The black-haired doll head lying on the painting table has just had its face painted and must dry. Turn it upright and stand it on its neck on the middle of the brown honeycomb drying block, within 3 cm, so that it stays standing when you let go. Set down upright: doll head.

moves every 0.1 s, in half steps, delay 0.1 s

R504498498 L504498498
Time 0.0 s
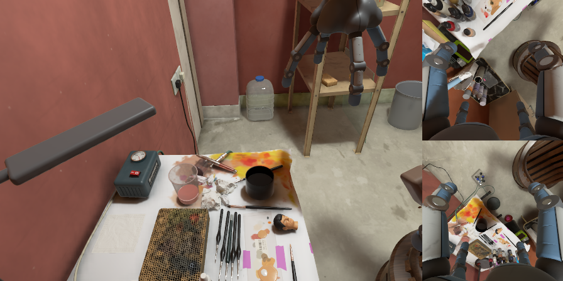C538 R563573394500600500502500400195t500390679i609500679m500609679r391500679e646510457 L553575264500600500498500600196t500610679i610500679m500390679r390500679e637511326

hold
hold
R501498497 L501500497
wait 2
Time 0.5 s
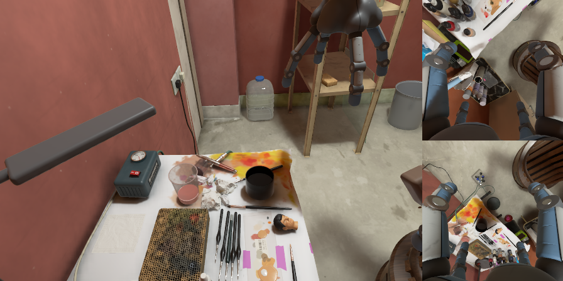C538 R563573394500600500502500400195t500390679i609500679m500609679r391500679e646509457 L553576264500600500498500600196t500610679i610500679m500390679r390500679e637511326

hold
hold
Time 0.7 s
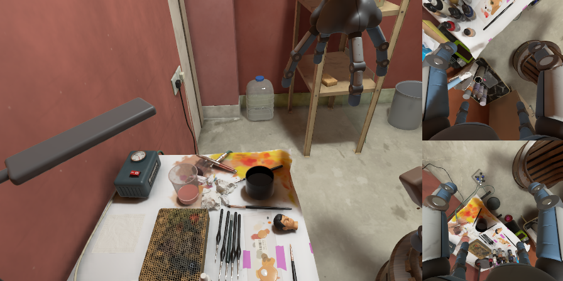C538 R563573394500600500502500400195t500390679i609500679m500609679r391500679e646509457 L553576264500600500498500600196t500610679i610500679m500390679r390500679e637510326

hold
R504498498
hold
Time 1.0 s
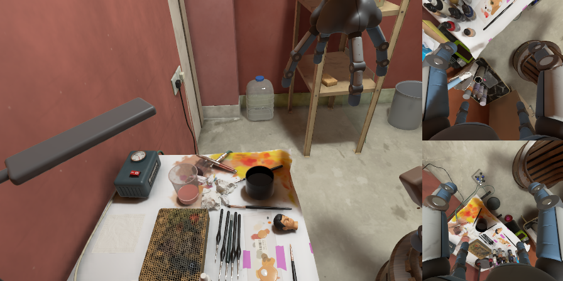C538 R563573394500600500502500400195t500390679i609500679m500609679r391500679e646509457 L553576264500600500498500600196t500610679i610500679m500390679r390500679e637511326

hold
hold
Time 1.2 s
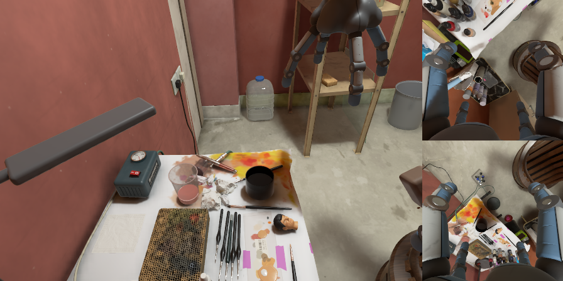C538 R563573394500600500502500400195t500390679i609500679m500609679r391500679e646509457 L553576264500600500498500600196t500610679i610500679m500390679r390500679e637511326

hold
hold
hold
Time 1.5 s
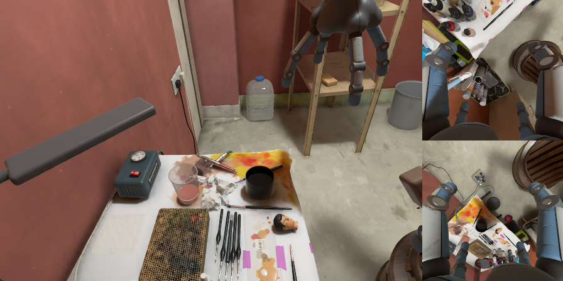C538 R563573394500600500502500400195t500390679i609500679m500609679r391500679e646510457 L553576264500600500498500600196t500610679i610500679m500390679r390500679e637511326

hold
hold
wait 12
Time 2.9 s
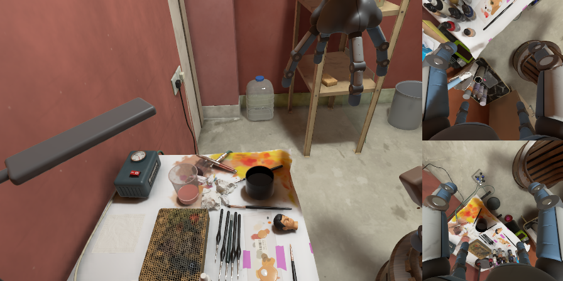C538 R563573394500600500502500400195t500390679i609500679m500609679r391500679e646510457 L553576264500600500498500600196t500610679i610500679m500390679r390500679e637511326

hold
hold
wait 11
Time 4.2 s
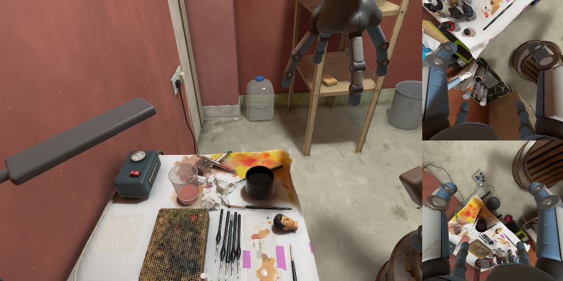C538 R563573394500600500502500400195t500390679i609500679m500609679r391500679e646510457 L553576264500600500498500600196t500610679i610500679m500390679r390500679e637511326

hold
hold
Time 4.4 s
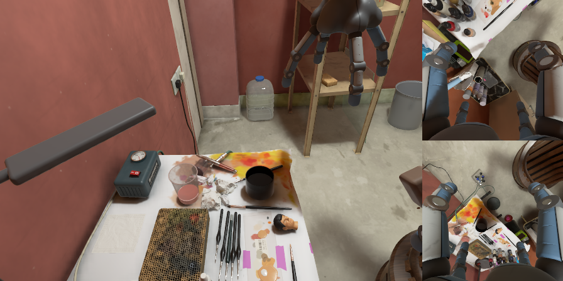C538 R563573394500600500502500400195t500390679i609500679m500609679r391500679e646510457 L553576264500600500498500600196t500610679i610500679m500390679r390500679e637511326

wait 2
Rt500514506i493501503m500493503r507500503
Rt500552513i478502508m500478508r522501508
Rt500589505i440504511m499440512r560503512
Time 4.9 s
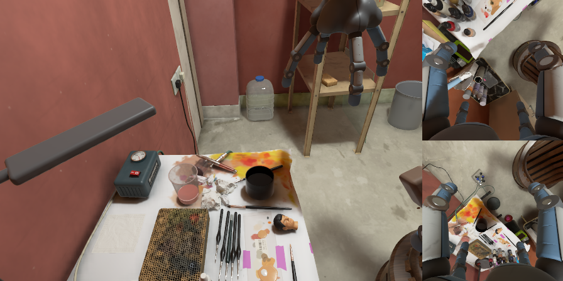C538 R563573394500600500502500400188t500398683i606500680m500606680r394500680e646510457 L553576264500600500498500600196t500610679i610500679m500390679r390500679e637511326

Rt500611481i432504508m499432508r568503508
Rt500585471i445503502m499445502r555502502
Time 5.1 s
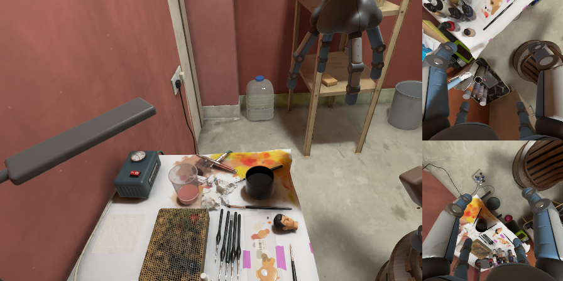C538 R563573394500600500502500400127t500441692i587502687m500587687r413501687e646510457 L553576264500600500498500600196t500610679i610500679m500390679r390500679e637511326

Rt500545477i472502499m500473499r527501499
Ri495501500m500494499r506501499
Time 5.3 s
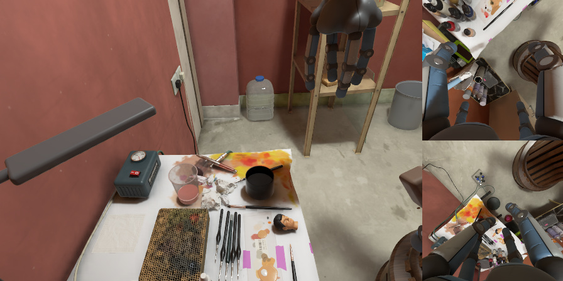C538 R563573394500600500502500400014t500510674i544505691m499544691r456503691e646510457 L553576264500600500498500600196t500610679i610500679m500390679r390500679e637511326

Rt500503497i500500498m500498498r502500498
Rt500493505i493498487m500493486r507499486
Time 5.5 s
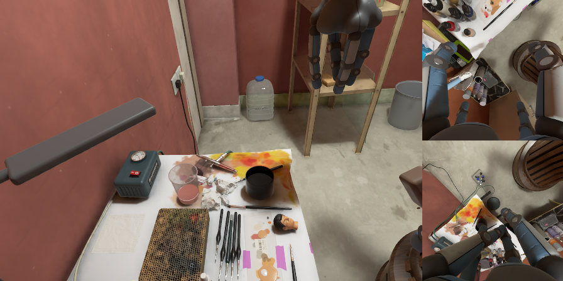C538 R563573394500600500502500400000t500523664i536505690m499536690r464503690e646510457 L553576264500600500498500600196t500610679i610500679m500390679r390500679e637511326

Rt500485510i493496463m501493465r508497465
Rt500480513i501495448m501501452r499497452
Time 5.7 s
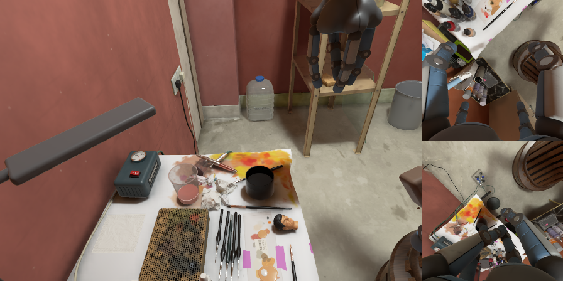C538 R563573394500600500502500400000t500523664i532505687m499531687r469503687e646510457 L553576264500600500498500600196t500610679i610500679m500390679r390500679e637511326

Rt500484510i509497458m501504458r492498460
Ri508499481m500502475r490499477
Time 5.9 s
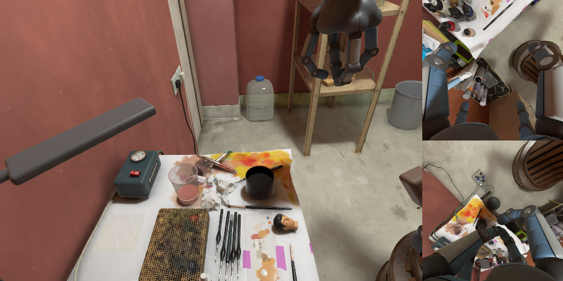C538 R563573394500600500502500400000t500514670i525501655m500531662r476501657e646510457 L553576264500600500498500600196t500610679i610500679m500390679r390500679e637511326

Rt500494503i506500497m500505494r494500494
Ri502500497m500503496r497500496
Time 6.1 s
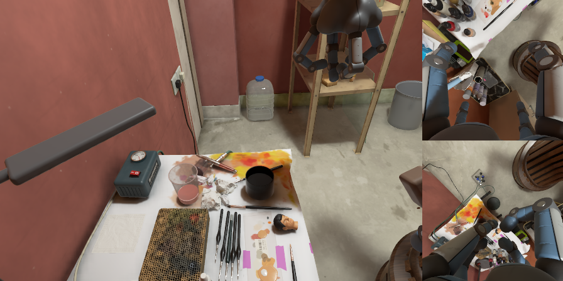C538 R563573394500600500502500400008t500504677i532500635m500532637r469500636e646509457 L553576264500600500498500600196t500610679i610500679m500390679r390500679e637511326

Rm500502495
hold
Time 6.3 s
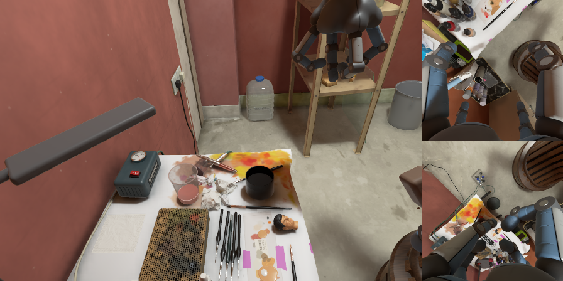C538 R563573394500600500502500400013t500501678i534500635m500534636r466500635e646509457 L553576264500600500498500600196t500610679i610500679m500390679r390500679e637511326

Rt500489504i493500502m500493502
Rt500486505m500493502
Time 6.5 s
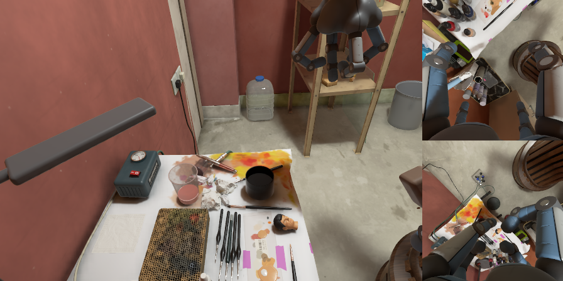C538 R563573394500600500502500400015t500500679i534500633m500534632r466500633e646509457 L553576264500600500498500600196t500610679i610500679m500390679r390500679e637511326

Rt500486505i493500502m500493502
Rt500485504i493500502m500493502
